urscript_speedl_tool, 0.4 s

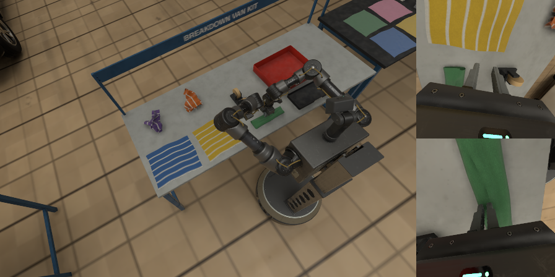R 294 1379 869, 0 100 -1, 45 0 -89, 8. L 113 1261 805, -19 93 32, -46 -37 81, 28. Base. Camera 1407, -8 89 45, 100 9 0

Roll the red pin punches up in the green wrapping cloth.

speedl(in_tool([-0.001, 0.022, 0.002, 0.00, 0.00, 0.00]), a=5) # right
rq_move(234) # right
speedl(in_tool([0.000, 0.000, 0.000, 0.00, 0.00, 0.00]), a=5) # left
rq_move(190) # left
set_base([0.000, 0.000, 0.000])
